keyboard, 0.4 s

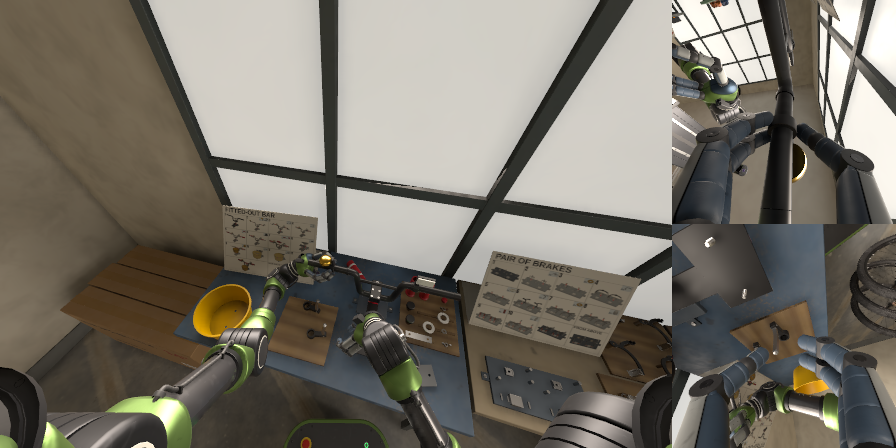R 35 706 250, -45 88 15, -49 -10 -86, 32, tips 0 -25 145, 12 24 146, -12 24 147. L -17 640 451, 82 -42 -38, 27 -30 91, 24, tips 0 21 145, 12 -20 146, -12 -20 147. Base. Camera 1652, 0 69 72, 100 0 0

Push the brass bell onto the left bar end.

L> d6 s2 j1 x15 thumb 0 -7 -3 index 0 5 -2 middle 0 6 -2
